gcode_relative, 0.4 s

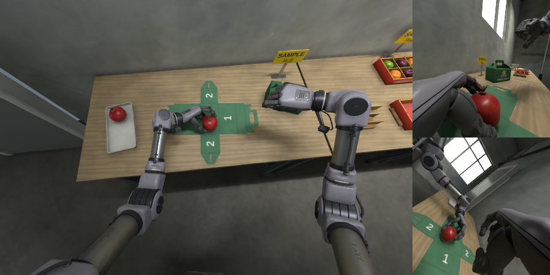R 552 -209 221, 31 43 -85, 6 88 47, 13, tips 15 27 108, 23 66 110, 5 44 75, -11 40 67, -27 37 60. L 568 6 39, -14 -75 -64, -82 45 -36, 69, tips 15 -2 124, 24 -86 125, 5 -87 125, -12 -43 56, -28 -40 50. Base. Head 3 69. Camera 216 3 744, 36 2 -93, 5 -100 0

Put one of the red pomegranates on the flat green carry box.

T1 G91 G1 X0.0 Y0.0 Z0.0 A0.0 B0.0 C0.0 S12.3
T2 G91 G1 X1.2 Y-1.0 Z0.4 A0.0 B0.0 C0.0 S77.1
T2 M100 (thumb) -0.5 7.1 -0.3
T2 M100 (index) 0.2 -5.0 0.0
T2 M100 (middle) 0.0 -4.8 0.1
